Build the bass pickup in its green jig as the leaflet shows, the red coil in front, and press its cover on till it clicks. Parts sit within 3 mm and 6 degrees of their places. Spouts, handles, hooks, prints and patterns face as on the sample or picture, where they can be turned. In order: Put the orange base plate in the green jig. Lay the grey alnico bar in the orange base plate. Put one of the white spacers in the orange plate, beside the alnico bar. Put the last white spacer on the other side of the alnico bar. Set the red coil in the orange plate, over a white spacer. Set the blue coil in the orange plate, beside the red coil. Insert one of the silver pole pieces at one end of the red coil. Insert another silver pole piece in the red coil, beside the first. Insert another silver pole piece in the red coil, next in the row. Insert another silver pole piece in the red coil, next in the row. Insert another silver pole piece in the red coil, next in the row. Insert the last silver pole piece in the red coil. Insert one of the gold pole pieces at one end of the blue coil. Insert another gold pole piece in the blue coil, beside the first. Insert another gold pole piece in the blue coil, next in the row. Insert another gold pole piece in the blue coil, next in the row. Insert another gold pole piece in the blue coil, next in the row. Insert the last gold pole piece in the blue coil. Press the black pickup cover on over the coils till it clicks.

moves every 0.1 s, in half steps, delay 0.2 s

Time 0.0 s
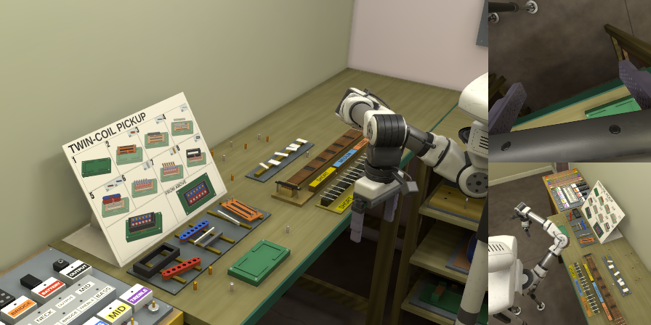C527 R575678526500600500428500431110e578643613

hold
R500494500
R500482500e500482500
R500464500e500464500
R500450500e500452500
R500448500e502452499
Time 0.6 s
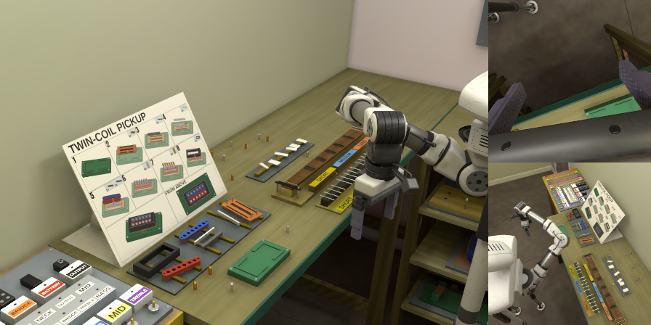C527 R575675526500600500428500431110e578641613

R500452500e502454499
R500460500e500458500
R500470500e497464503
hold
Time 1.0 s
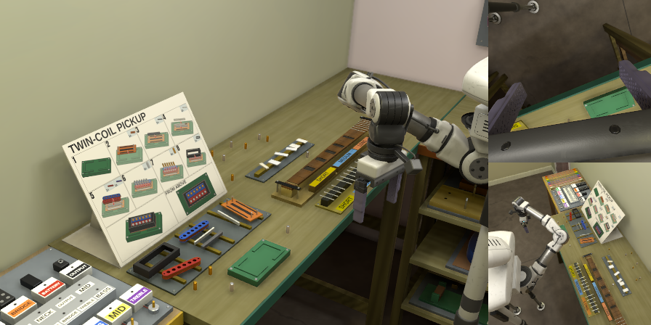C527 R575664526500600500428500431110e578629613

hold
hold
hold
hold
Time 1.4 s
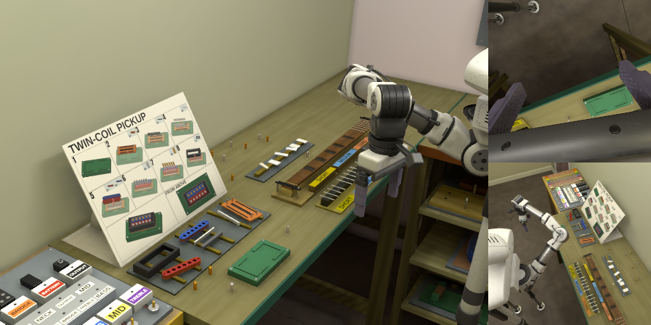C527 R575663526500600500428500431110e578627613

B501500501
B509502508
B523507519
B539512531
B550515540
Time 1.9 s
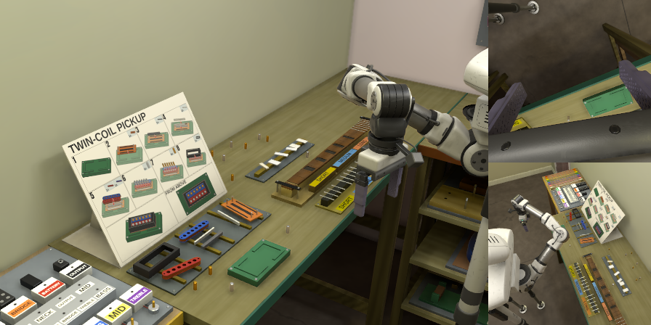C527 R575662526500600501428500430110e577627613

B556517545
B557517546
B552516543
B543513536
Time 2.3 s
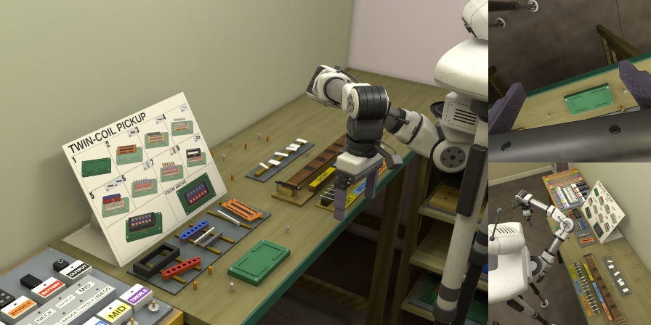C527 R561663522500600500436500423110e554627609

B530509525
B514504512
hold
hold
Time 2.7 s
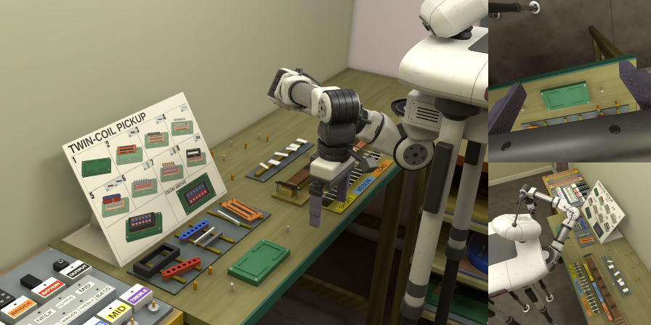C527 R548663517500600501444501417110e532627602

hold
hold
hold
hold
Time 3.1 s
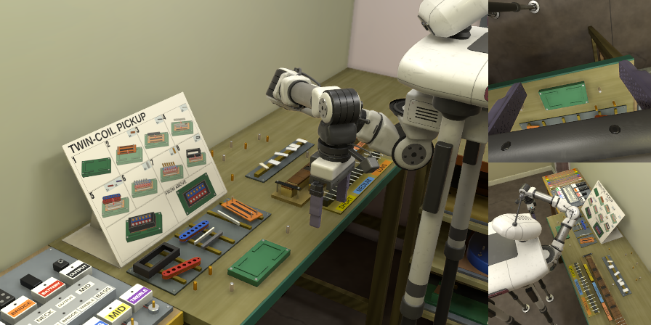C527 R549662516500600501445500417110e532627602

R495506514500500500460
R485514531500502500460
R474526557500504500460
R468536575500504500500
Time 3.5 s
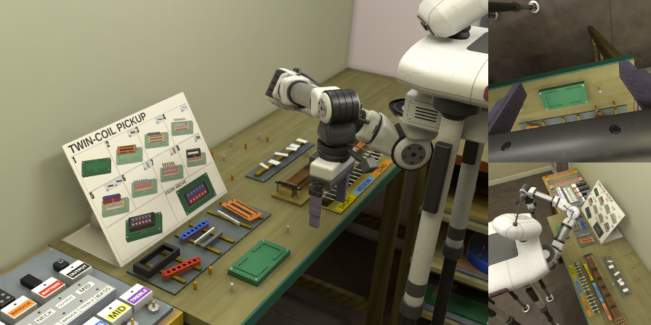C527 R548663517500600501445500417110e531627603

R462542591500504500460
R457544596500506500470
R456546599500506500500
R458548598502506499500
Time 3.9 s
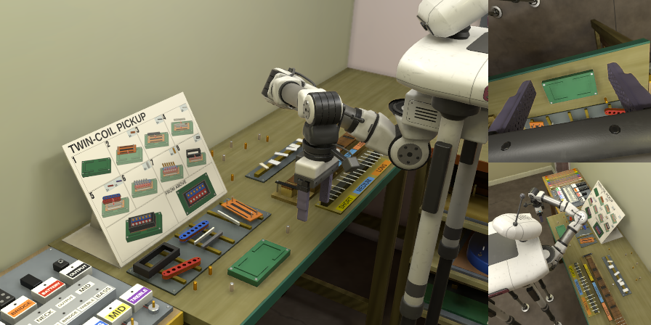C527 R542670532500600500443500418078e530632619

R456546600502506499500e534512605
R456546600502506499500e542506605
R456544600500506500500
R458546598500506500500
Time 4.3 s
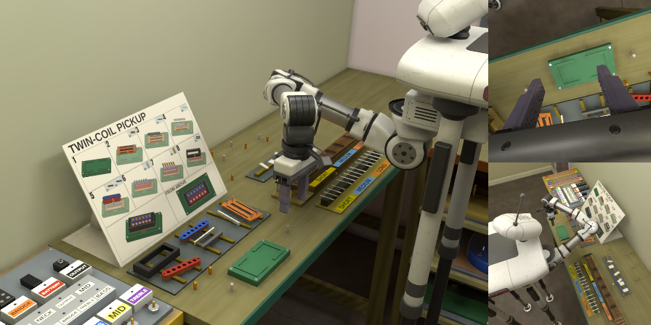C527 R533680552500600500439500421063e533639641

R458548598500506500500
R456546599502506499500
R456546599502506501500
R456546599501506502500
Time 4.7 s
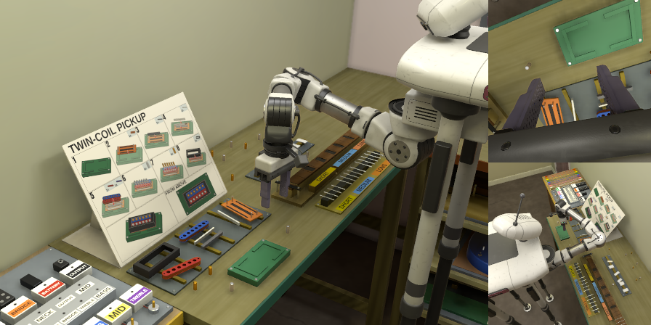C527 R523691576500600500435500424063e545648664

R458546598500506500500
R458546598500506500500
R459548596
R461548589502504499500
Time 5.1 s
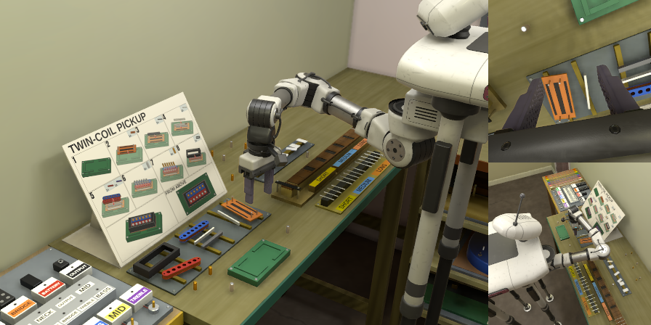C527 R514700596501600500432500427063e556656677

R467546573502506499500
R475544554
R485536531501502502500
R495528514
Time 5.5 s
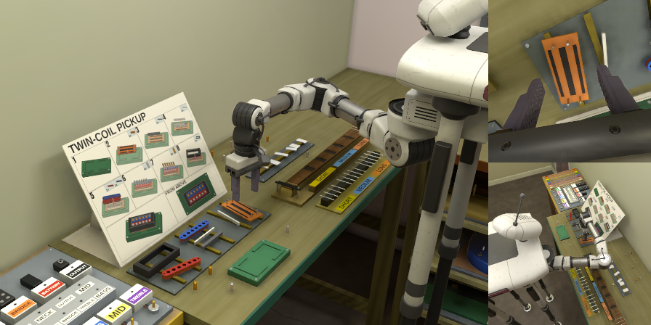C527 R507710613501600500430501429063e564661683

R499514502
R500504500
hold
hold
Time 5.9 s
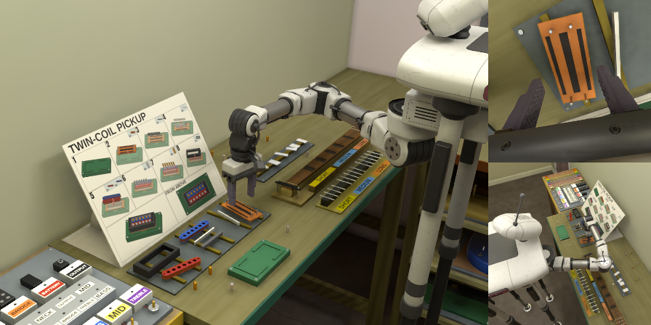C527 R506715616500600500429500429063e565663684

R499514498
R499526496
R499532496
R499528498
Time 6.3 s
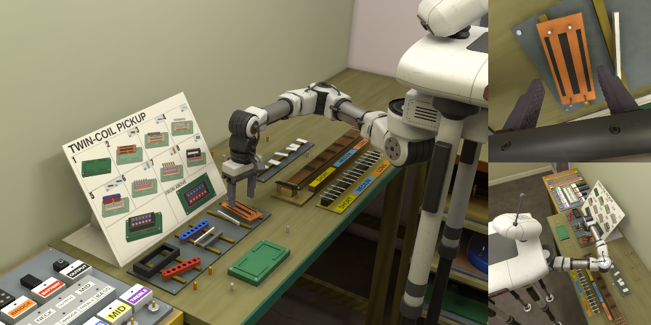C527 R506717616500600501429501429063e565664684

R500520500
R500512500
hold
R500502500
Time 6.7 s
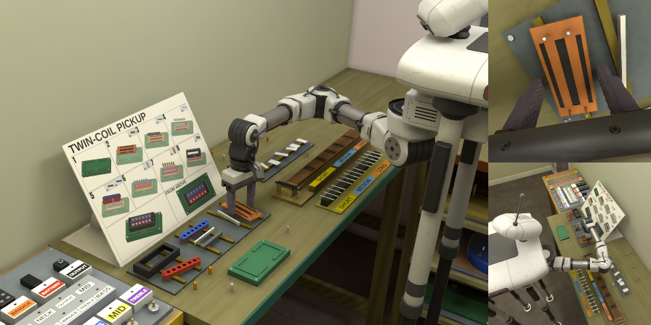C527 R505722616500600501429501429063e564666684

R500500500500502500481
hold
hold
hold
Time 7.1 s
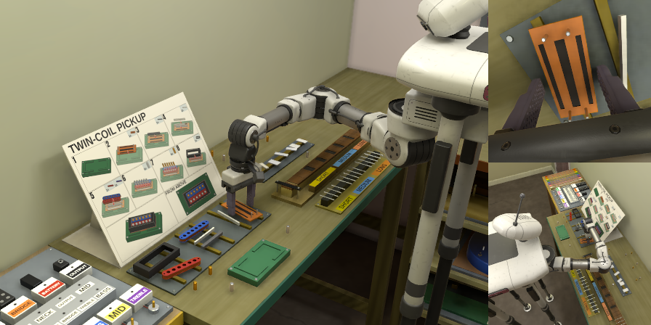C527 R506722616500600500429501430063e564667684

hold
hold
R500498500
R500486500500502500492
R499470498500508500500
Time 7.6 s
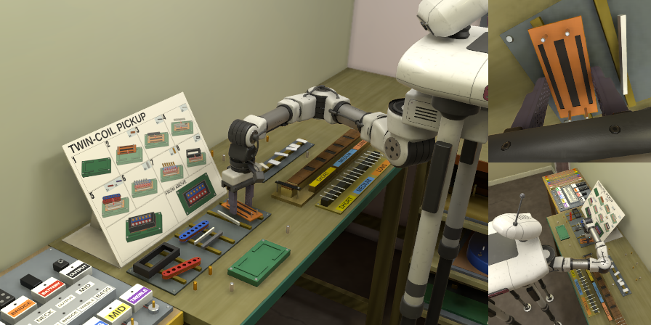C527 R505722616500600500429501430050e564667684

R503452487500522500500
R505446474500534500500e485476490
R511454454500538500500e475478482
R513468441499540498500e467482476
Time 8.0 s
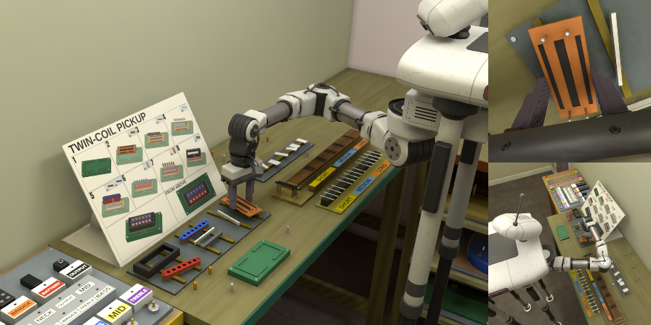C527 R506715614500600500422500438049e563662682

R515480432499540498500e461484471
R515490430500540500500
R515496430500540500500
R517500429498540501500
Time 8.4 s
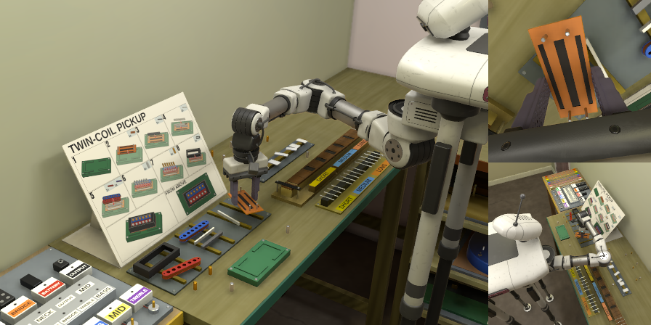C527 R508709603501600500409501459049e557660678

R517500429498542501500
R517500429500542500500
R517500429500540500500
R515500430500540500500
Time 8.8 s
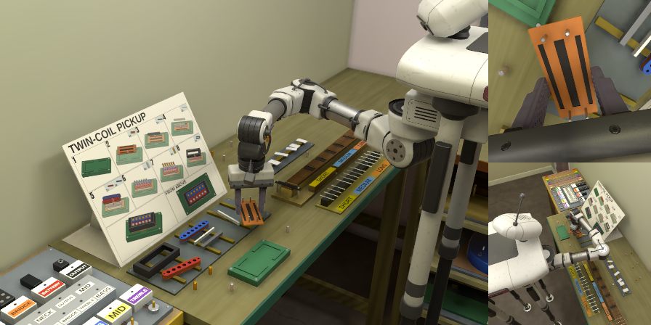C527 R511709589500600500401500487049e549657670

R515502430500540500500
R514506428500540500500
R517512429498540501500
R516520434498540501500
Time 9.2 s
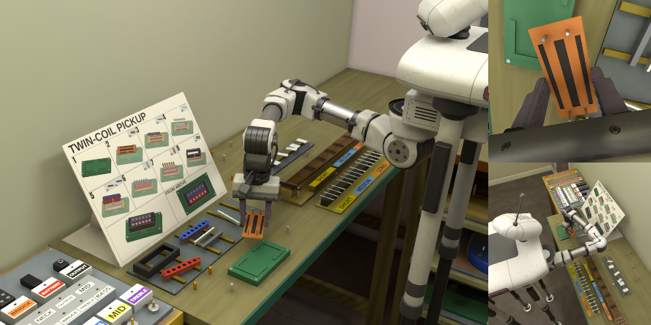C527 R514709574500600501401500516049e540654660

R513534447500540500500
R508542461500536500500e479524468
R505540478500526500500e487526483
R500530494498514501500e497516495
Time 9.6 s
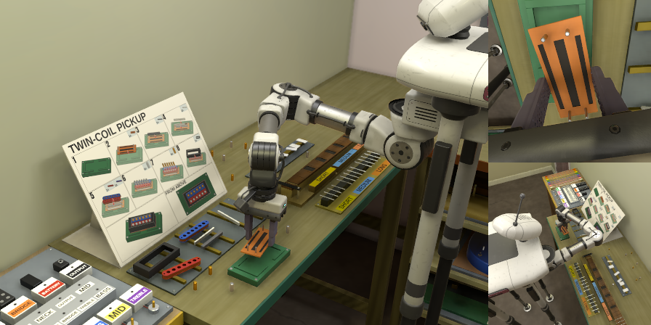C527 R517713561500600501410500544049e534654649

R500516500500506500500
R499506502
hold
R500502500
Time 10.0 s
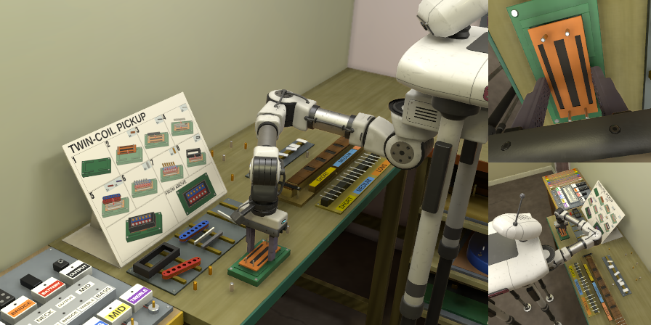C527 R518720558500600500417500555049e532657647

hold
hold
R500502500
R500504500
R500506500
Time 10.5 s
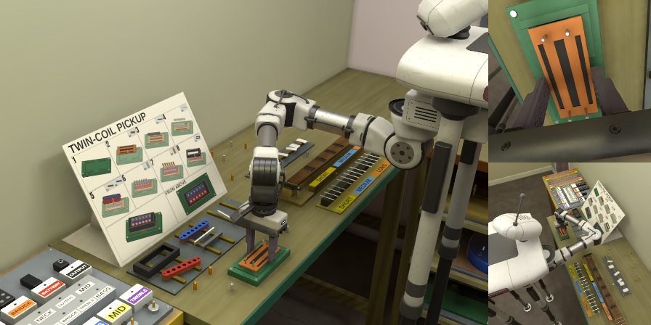C527 R518720558500600501417500555049e532657647

R500506500
hold
R501502498
R501502498
